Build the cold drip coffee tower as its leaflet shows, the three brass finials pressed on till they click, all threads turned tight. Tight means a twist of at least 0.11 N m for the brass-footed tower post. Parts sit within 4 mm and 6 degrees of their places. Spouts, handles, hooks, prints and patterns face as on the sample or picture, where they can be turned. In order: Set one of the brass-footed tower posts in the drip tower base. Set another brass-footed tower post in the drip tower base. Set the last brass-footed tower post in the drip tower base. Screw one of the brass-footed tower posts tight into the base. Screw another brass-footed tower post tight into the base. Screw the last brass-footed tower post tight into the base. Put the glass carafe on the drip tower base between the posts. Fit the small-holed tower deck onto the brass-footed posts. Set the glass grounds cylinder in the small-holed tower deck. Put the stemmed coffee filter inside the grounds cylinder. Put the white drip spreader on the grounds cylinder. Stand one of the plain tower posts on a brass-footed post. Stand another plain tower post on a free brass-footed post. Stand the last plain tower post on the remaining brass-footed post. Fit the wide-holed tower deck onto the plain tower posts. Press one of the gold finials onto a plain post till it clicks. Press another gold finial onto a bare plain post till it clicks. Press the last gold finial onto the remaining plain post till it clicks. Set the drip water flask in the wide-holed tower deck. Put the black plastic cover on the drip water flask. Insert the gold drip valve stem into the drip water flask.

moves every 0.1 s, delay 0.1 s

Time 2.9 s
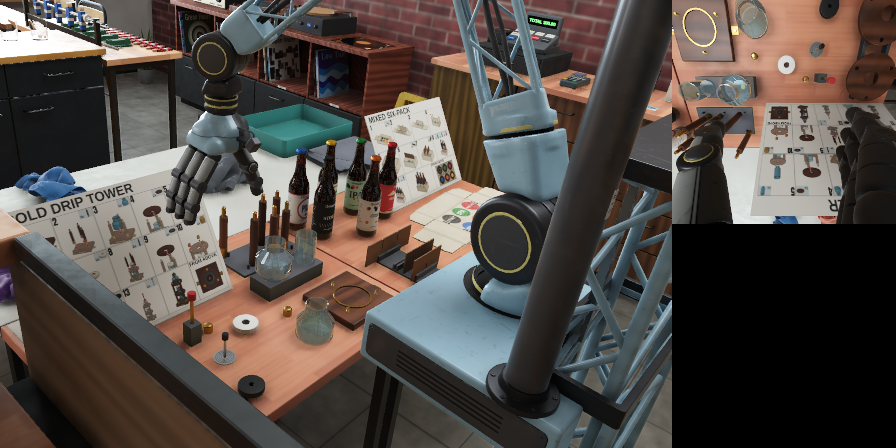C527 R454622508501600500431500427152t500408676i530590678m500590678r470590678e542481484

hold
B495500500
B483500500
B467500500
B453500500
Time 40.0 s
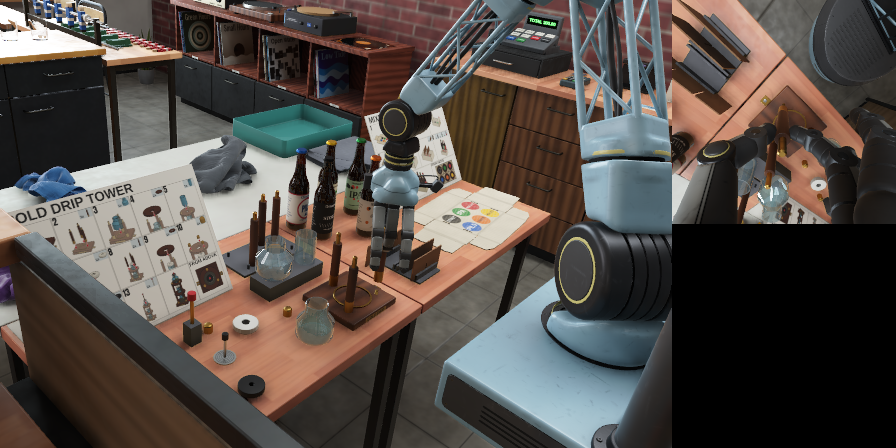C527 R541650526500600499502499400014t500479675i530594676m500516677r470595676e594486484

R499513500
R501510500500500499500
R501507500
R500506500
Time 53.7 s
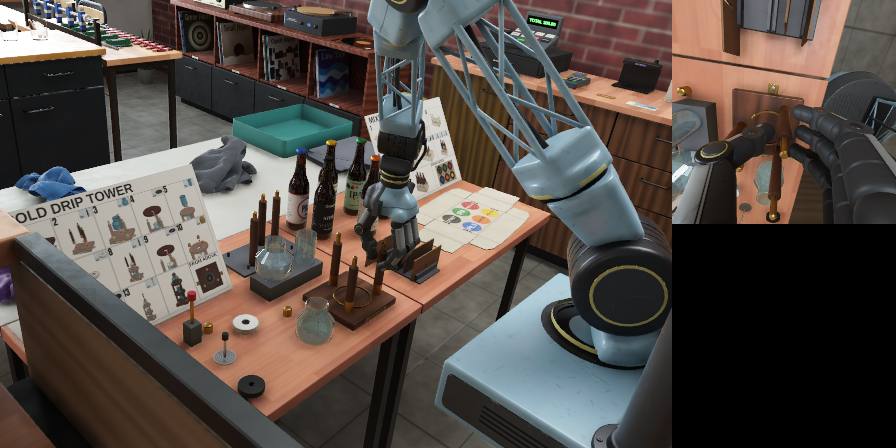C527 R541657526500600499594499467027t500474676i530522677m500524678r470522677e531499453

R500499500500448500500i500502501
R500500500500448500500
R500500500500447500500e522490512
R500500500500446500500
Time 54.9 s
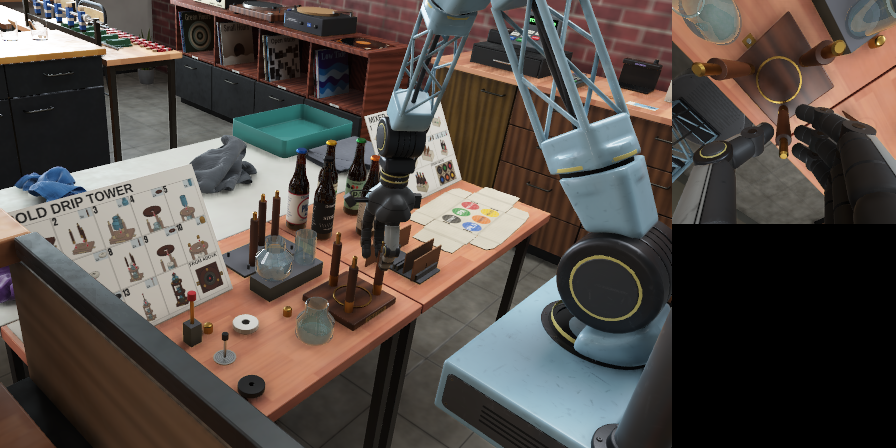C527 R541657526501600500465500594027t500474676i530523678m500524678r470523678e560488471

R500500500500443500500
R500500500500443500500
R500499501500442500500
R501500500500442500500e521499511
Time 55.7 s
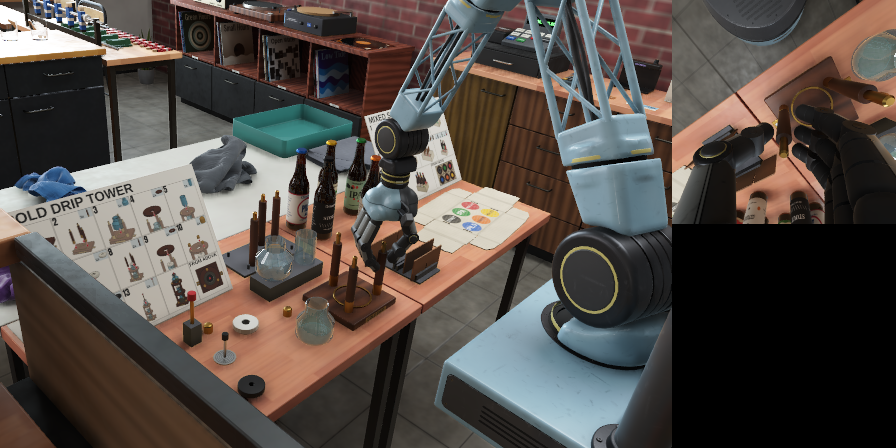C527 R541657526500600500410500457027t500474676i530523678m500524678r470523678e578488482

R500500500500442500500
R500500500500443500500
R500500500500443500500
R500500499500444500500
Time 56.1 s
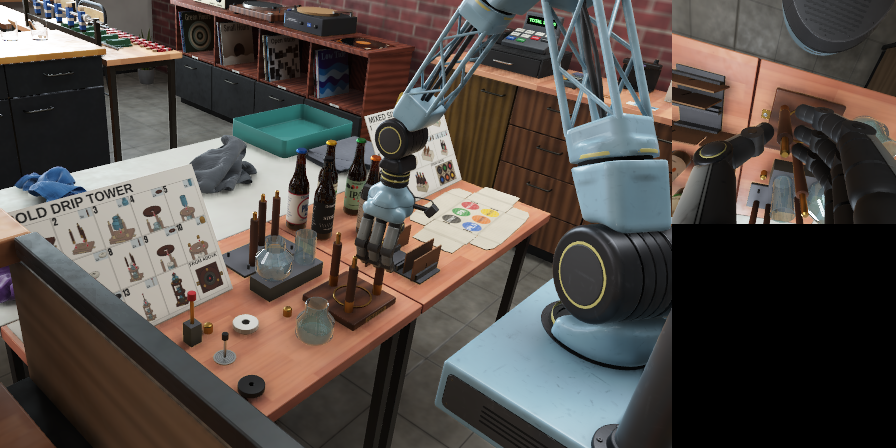C527 R541657526500600500470500404027t500474676i530523678m500524678r470523678e587489487

R500500500500445500500t500502500i500498500m500498500r500498500e521505512
R500500500500445500500t500504500i500495500m500496500r500495500
R500500500500449500500t500504500m500496500r500495500
R501500500500467500500t500504500i500495500m500496500r500495500
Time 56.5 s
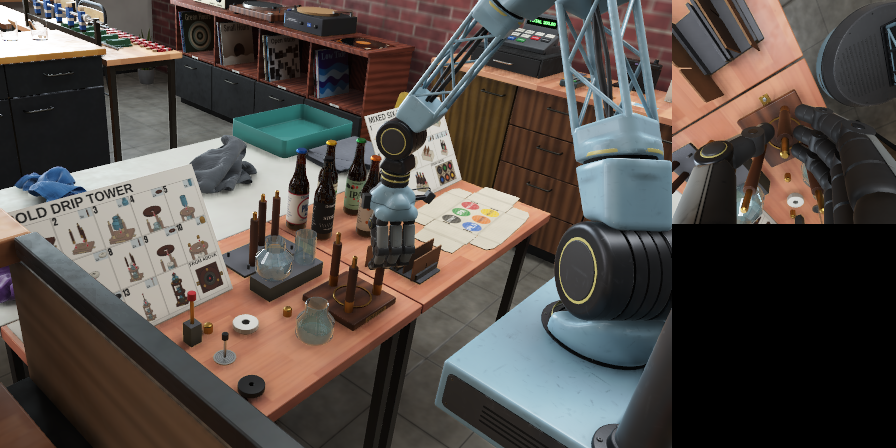C527 R541657526501600500555500416021t500477676i530520678m500521678r470520678e596492493

Rt500504500m500496500
Rt500503499i500498499m500499499r500498499
Rt500512495i500494497m500493497r500494497
R500500500499504500500t500521491i500490496m500488496r500489496
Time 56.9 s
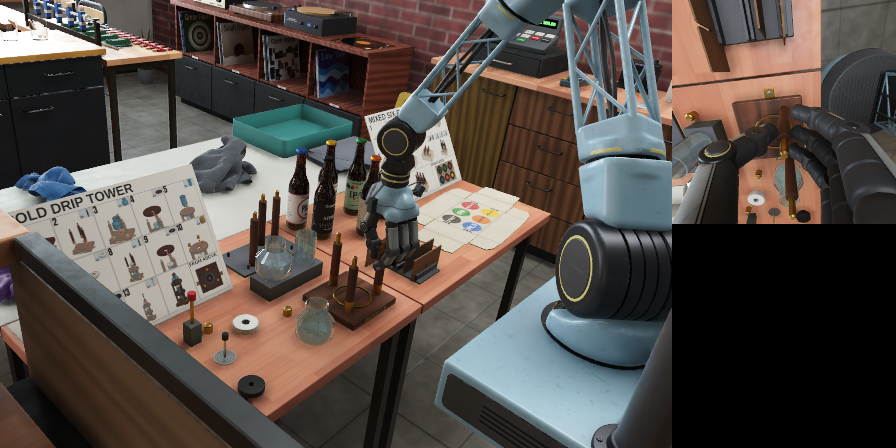C527 R541657526500600500564500423017t500480675i530516678m500520678r470516678e597492494

R500500499499522500500t500522490i500490496m500487496r500490496
R500500499500542500500t500521490i500492497m500485495r500492497
R500500498500553500500t500518492i500496499r500496499
R500500498500556500500t500515494i500500501m500486496r500500501
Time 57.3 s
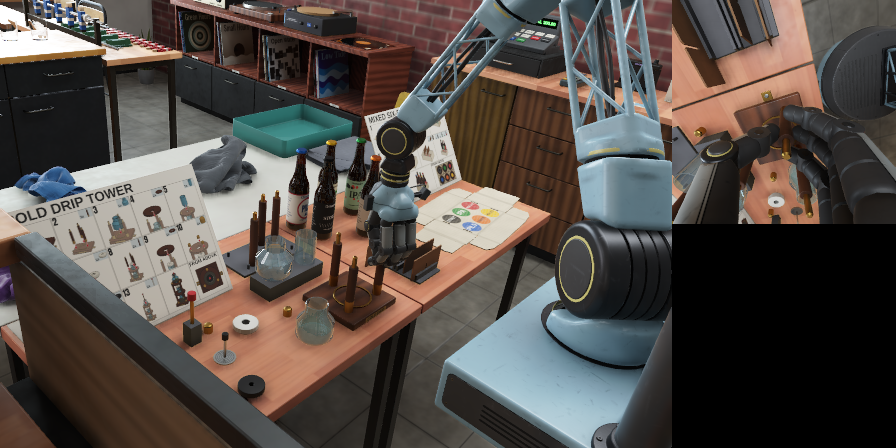C527 R541657527500600499521499402014t500483674i530505673m500520678r470505673e592491491

R500500498500557500500t500513495i500502502m500488497r500502502
R499500498501558500500t500511496i500503502m500490497r500503502
R499500499501559500500t500509497i500504502r500504502
R498500499500559500500t500506498i500504501m500492498r500504501
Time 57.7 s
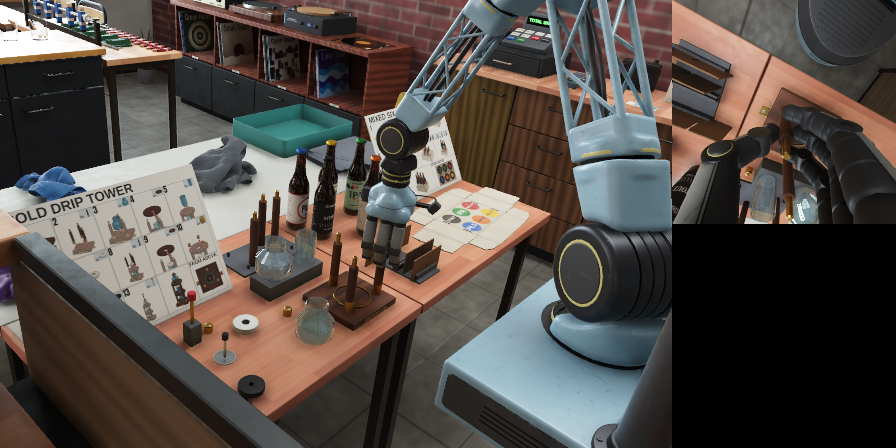C527 R542657526500600500452500412015t500483675i530507675m500520678r470507675e583489485

R498500500500559500500t500505498i500504501m500493498r500504501
R498500500500559500500t500504499i500503501m500494499r500503501
R498500500500559500500t500503499m500493498e472499485
R498500501500559500500t500505498m500493498
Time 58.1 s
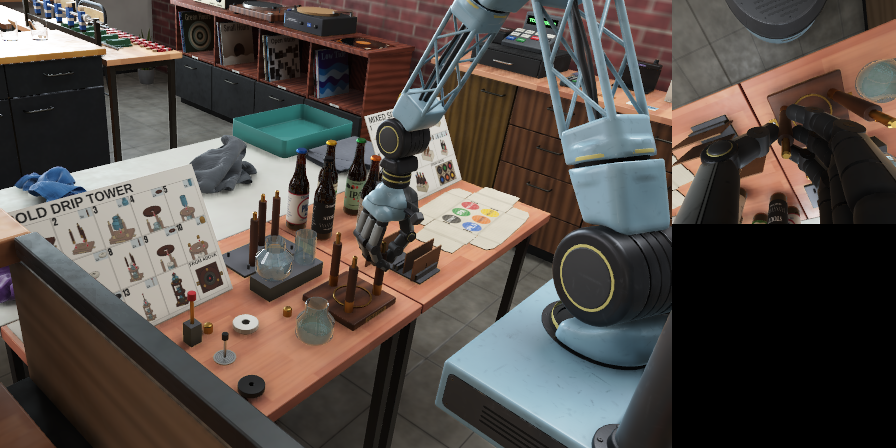C527 R541657526500600499401500486016t500481675i530512677m500520678r470511677e574488479

R498501501501558500500
R499501502501558500500r500501500
R499500502500559500500t500506498
R499500502500559500500t500507498m500493498r500500499
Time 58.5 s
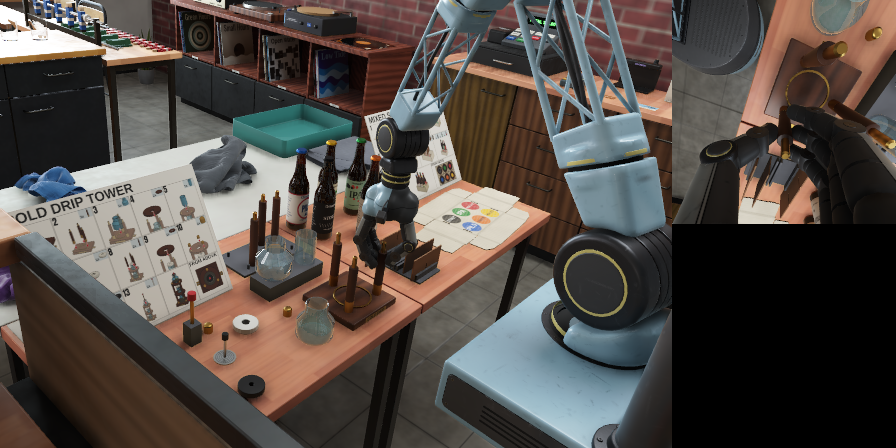C527 R541657526500600500416500555015t500481675i530512677m500519678r470512677e564488473

R500500502500559500500i500499500
R500501502501559500500t500508497r500499500
R500501502500559500500t500509497m500492498
R501500502500559500500r500499500
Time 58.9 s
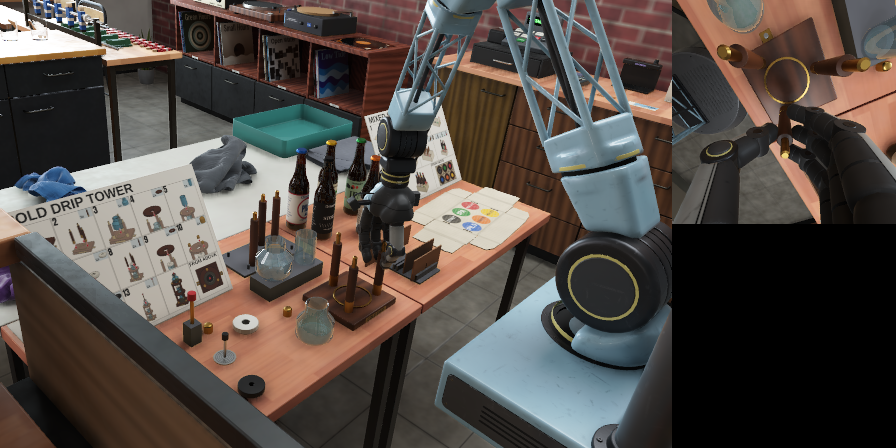C527 R541657526500600500484500599015t500481675i530511677m500519678r470512676e555489468

R501501502500558500500t500508497
R501501501500557499500t500507498m500493498
R501501501500556499500t500506498i500501500r500501500
R501501501500556500500m500494498
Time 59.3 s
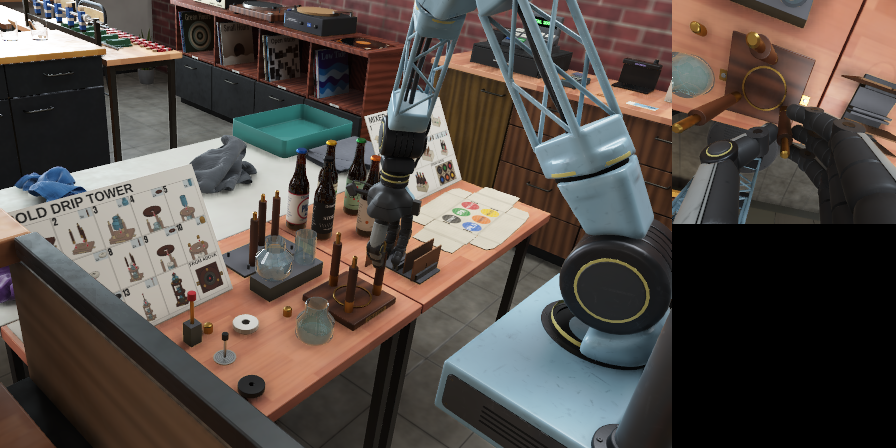C527 R541657526500600499561500579015t500481675i530511677m500519678r470511676e546492462

R501501501501556500500r500501501e472511485
R501501500500555500500
R501501500500554499500
R501501500500553500500
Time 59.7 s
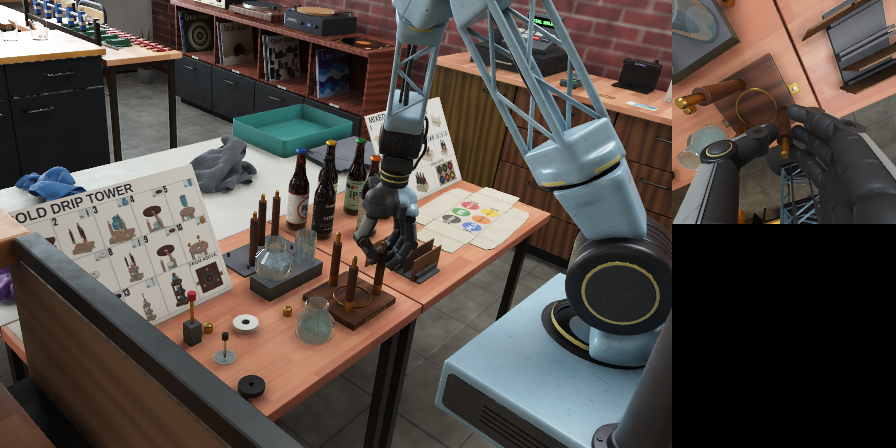C527 R541657526500600499600500504015t500481676i530512677m500519678r470512677e535497457

R501501500500553500500
R501501499500552500500
R500501499500552499500e472519485
R500501499500551500500
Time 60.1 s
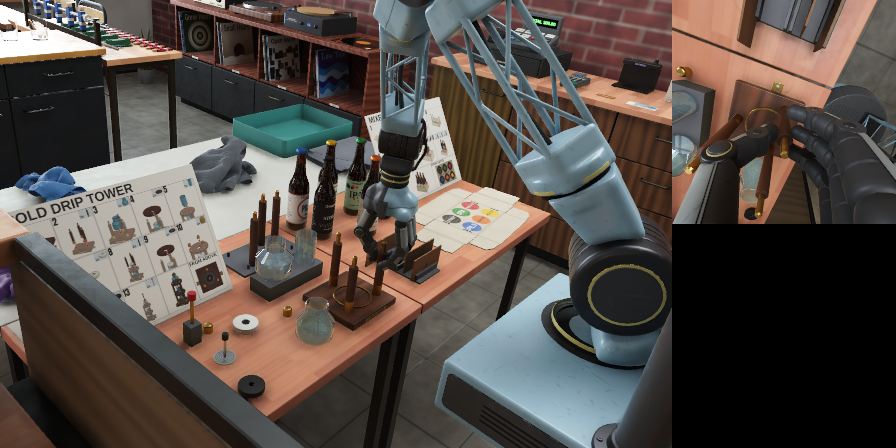C527 R541657527500600499582500443015t500481675i530512677m500519678r470512677e526502451

R500501499500550500500
R500501499500538500500e480516489
R500501499500520500500
hold
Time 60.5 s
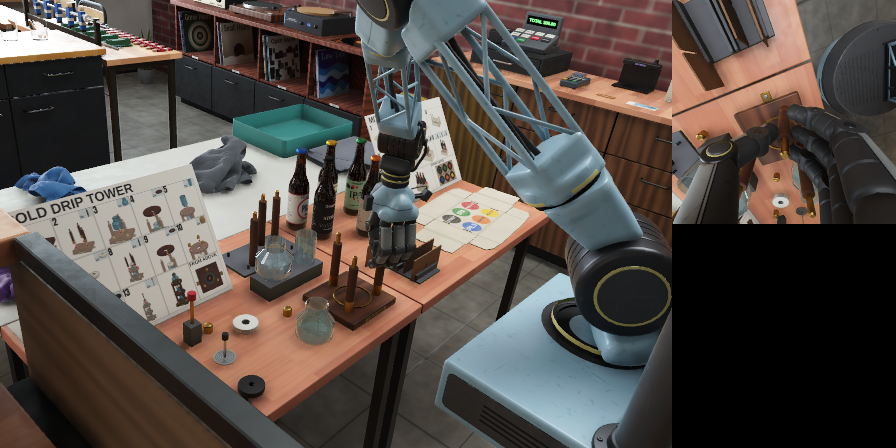C527 R541658527500600500536500407015t500481675i530512677m500520678r470512677e518508446

hold
hold
R499500499t500503499m500497499
R500499499t500501500m500499500
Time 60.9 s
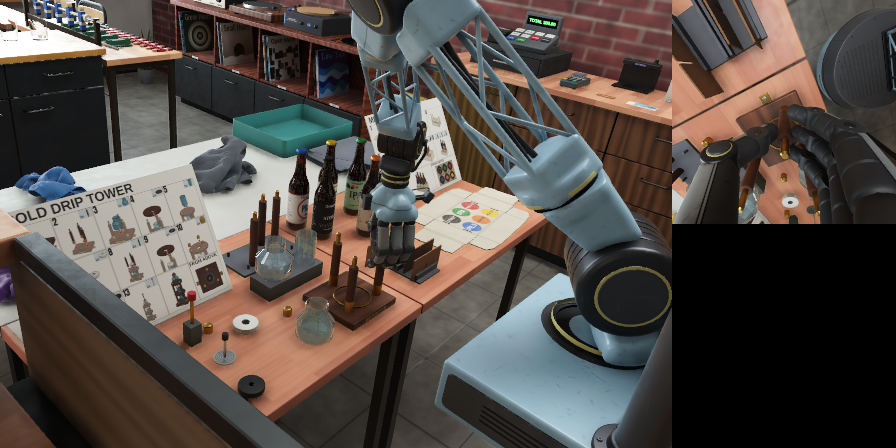C527 R541657527500600500534500406016t500481675i530512677m500520678r470512677e518508446

Rt500499500i500501500m500501500r500501500
R499500499500497500500
R499501500500481500500t500499500i500502500m500501500r500502500
R500500500500464500500i500502500m500502500r500502500
R501499500500454500500t500495499i500506500m500505500r500506500
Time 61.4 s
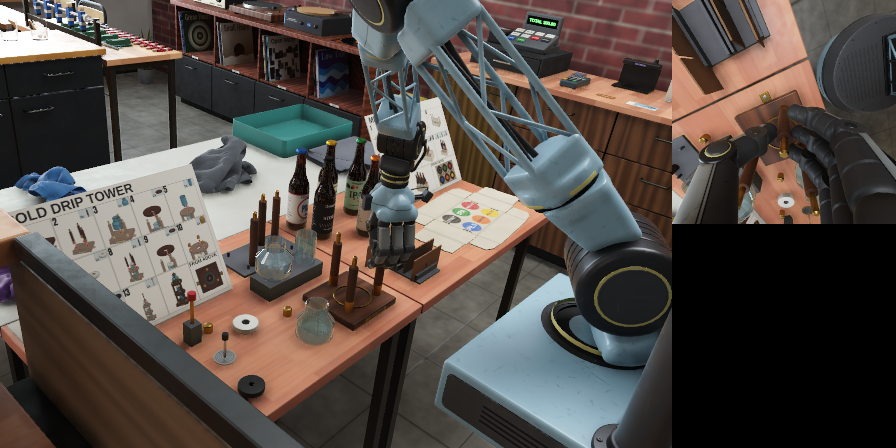C527 R541658526500600500550500413019t500479676i530513677m500521678r470513677e522505448

R501499500500451500500t500494500i500508501r500509501
R500500500500449500500t500494500i500508501m500502500
R500500501500448500500t500498500r500505501
R500500500500448500500m500499500
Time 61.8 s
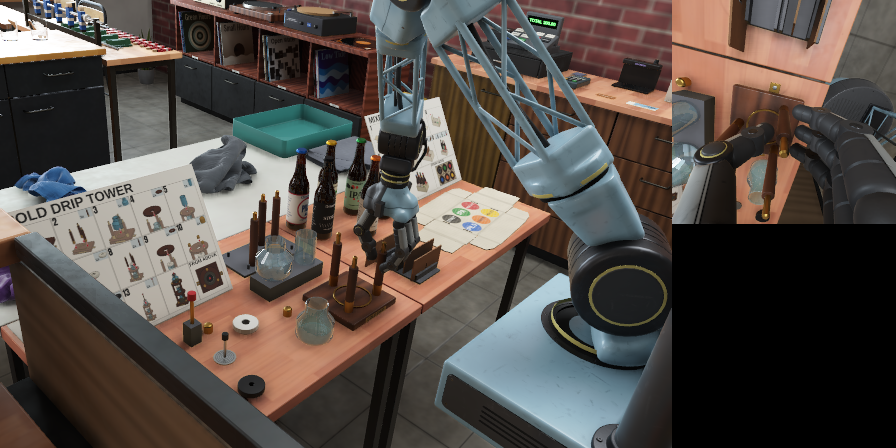C527 R541658526500600499594499467028t500473676i530521677m500525678r470522678e532499454

R500499500500448500500t500501500e522488511
R500499500500448500500r500501500
R500500500500447500500
R500500500500446500500
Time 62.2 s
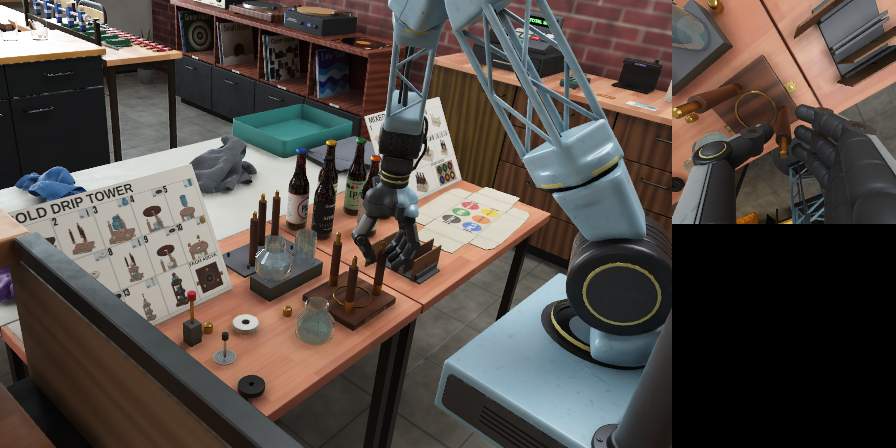C527 R541658526501600500587500549027t500474676i530523678m500524678r470523678e541494460

R501500500500445500500
R500499500500445500500
R500500500500444500500
R500499500500444500500
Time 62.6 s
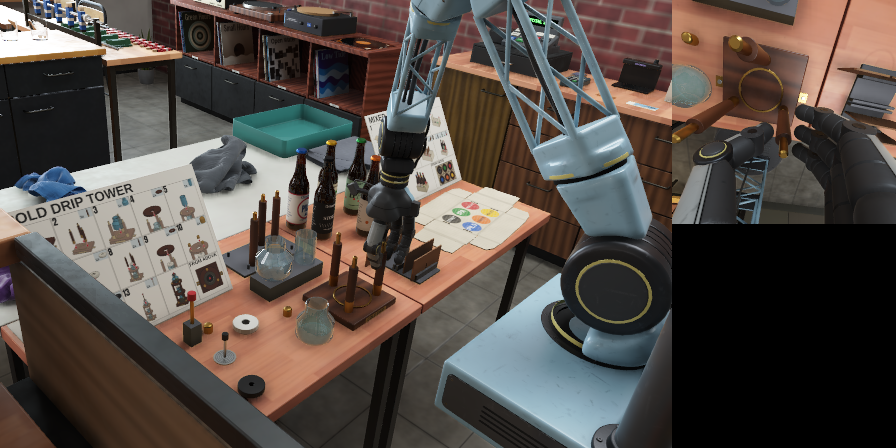C527 R541658526501600500536500593027t500474676i530523678m500524678r470523678e551490465

R501500500500443500500
R500500500500443500500
R500500500500442500500
R500500500499442500500
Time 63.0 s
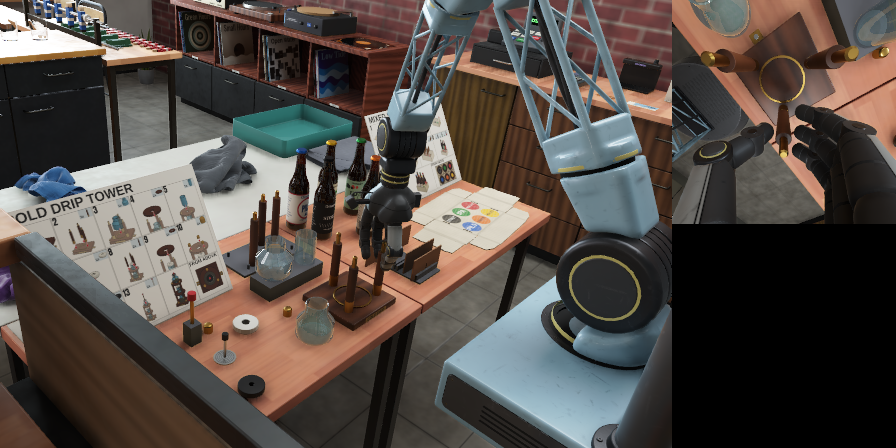C527 R541658526500600501446500584027t500474676i530523678m500524678r470523678e561488471

R501500500499443500500
R500500500500443500500
R500499500500443500500e519499510
R500499500500442500500
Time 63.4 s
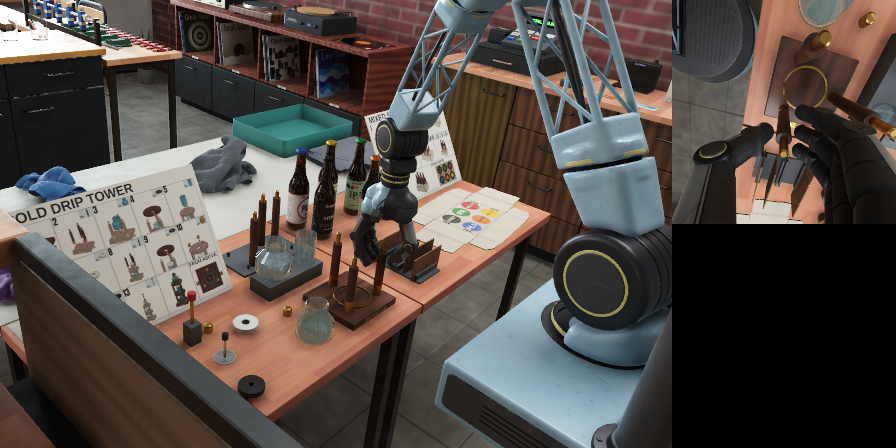C527 R541658526500600500402500518027t500474676i530523678m500524678r470523678e570488477

R500500500500442500500
R501500500500443500500
R500500500500443500500
R500500500500443500500
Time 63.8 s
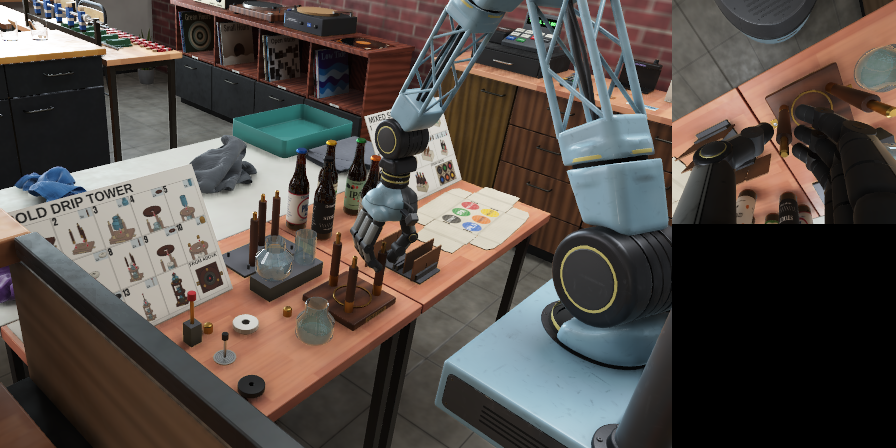C527 R541657526500600500420500439027t500474676i530523678m500524678r470523678e578488482

R500500500500443500500
R501500500500443500500
R500500500500443500500
R500500500500444500500m500499500r500499500
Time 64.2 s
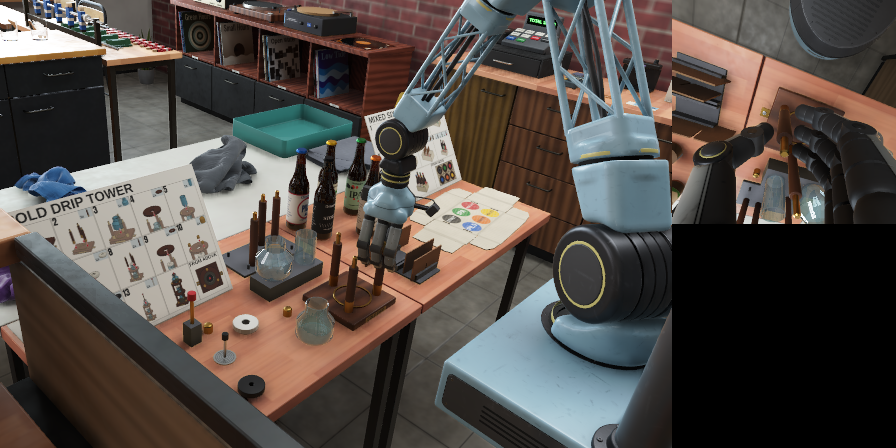C527 R541657526500600500480500402027t500474676i530523678m500524678r470523678e588490488

R500500500500445500500t500504500i500497501m500495500r500496500
R500501500500445500500t500505500i500496501m500494500r500495500e521507513
R500501500500457500500i500495500m500494500r500495500
R500500500500478500500t500505500i500495500m500499500r500496500
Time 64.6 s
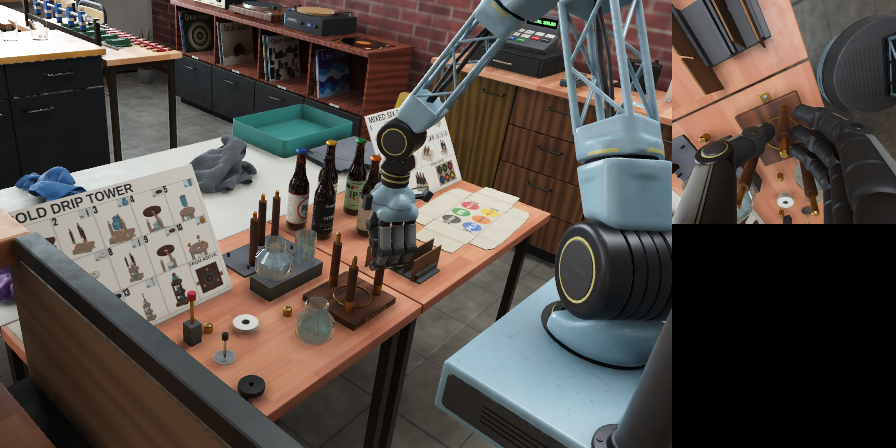C527 R541658526500600500556500417020t500477676i530520679m500520679r470520678e596492493

Rt500502499i500498499m500497499r500499499
Rt500511496i500494498m500492497r500495498
Rt500519491i500491496m500487495r500491496
R500500500500512500500t500519491i500491496m500487495r500491496
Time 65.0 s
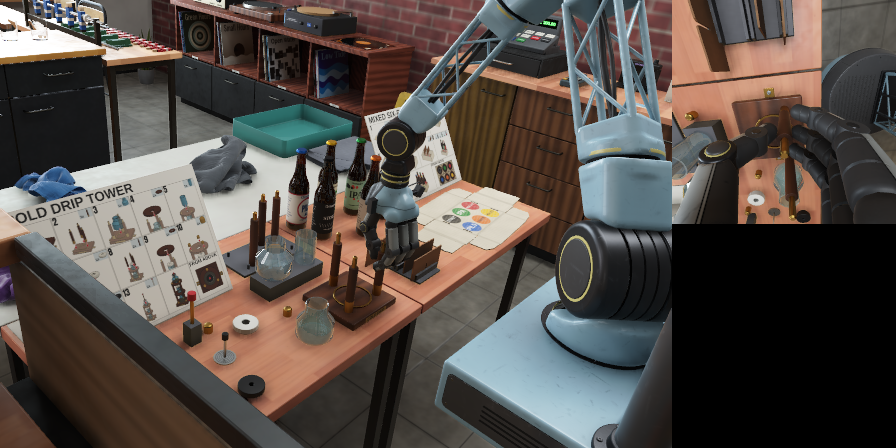C527 R541658527500600500564500423015t500481675i530513676m500520678r470514676e597493494

R500499499500532500500t500519492i500493498m500485495r500493498
R501499499500549500500t500516493i500497499
R500499498500556500500i500499500
R500499498500558500500t500522490i500496499m500481493r500496499
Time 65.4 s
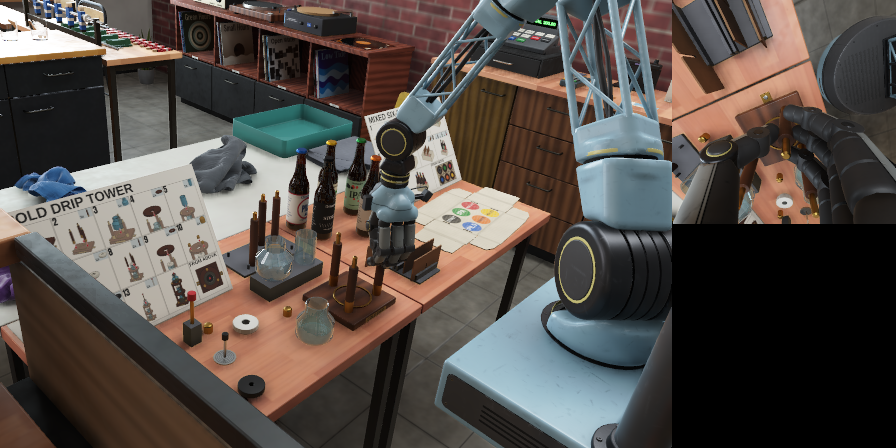C527 R541658527500600500521500402015t500483674i530507674m500520679r470507674e590491490

R500499499500558500500t500523489m500480493
R499499499500558500500t500524488i500495498m500479492r500496498
R499499499500558500500m500478492r500497499
R498499499501558500500t500524489m500477492
